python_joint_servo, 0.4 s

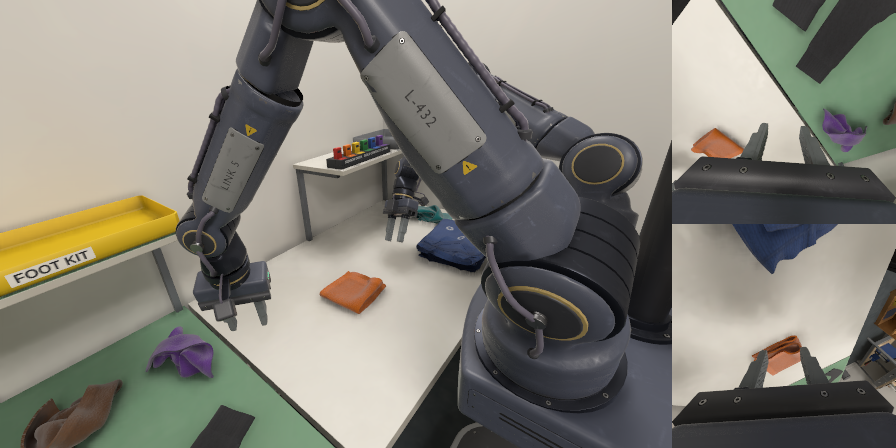R joints 3 59 -25 79 37 63 -112, 512 -209 114, -11 57 -81, -93 23 29, 45. L joints 0 33 -29 102 18 35 -78, 478 333 192, 20 -16 -97, 63 78 0, 44. Torso joints 551. Base. Camera 37 527 563, 64 -65 -41, -74 -67 -9
right.servo_j([0.059, 1.027, -0.429, 1.381, 0.654, 1.094, -1.947])
right.gripper.move(0.045)
left.servo_j([-0.001, 0.574, -0.508, 1.785, 0.319, 0.603, -1.361])
left.gripper.move(0.044)
torso.move(0.551)
base.move(0.000, 0.000, 0.000)

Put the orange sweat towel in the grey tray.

right.servo_j([-0.113, 1.088, -0.459, 1.377, 0.509, 1.026, -1.458])
